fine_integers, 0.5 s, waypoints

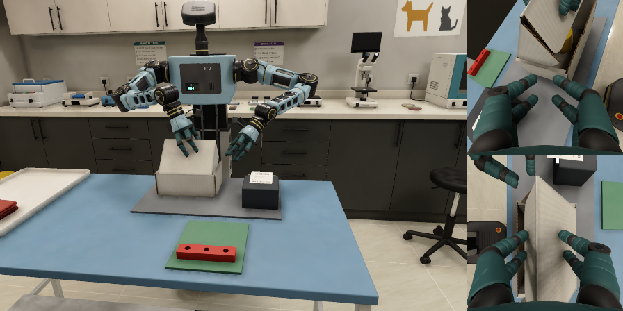R 530 49 160, 12 42 -90, 99 -2 12, 43, tips 18 -31 131, 19 28 130, -19 37 131, -19 -38 131. L 490 192 124, 51 -55 -66, -86 -38 -34, 22, tips 18 19 131, 19 -19 131, -19 -19 131, -19 19 131. Base. Camera 1592 322 514, -94 -11 -33, -11 99 -2
53015,4856,16040,-20211,-20399,-5723,4289,1849,-3139,13053,1857,2770,13005,-1857,3743,13105,-1857,-3812,13135,48991,19248,12377,21777,-16571,12173,2214,1825,1887,13113,1857,-1947,13082,-1857,-1910,13092,-1857,1920,13067,0,0,0

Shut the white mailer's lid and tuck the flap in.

51380,4948,13265,-20409,-21848,-8908,4486,1851,-3240,13055,1857,2973,13005,-1857,3124,13084,-1857,-3584,13027,48906,19508,12471,21767,-16576,12151,2237,1879,1951,13127,1857,-1942,13088,-1857,-1884,13085,-1857,1925,13062,-3,-9,0
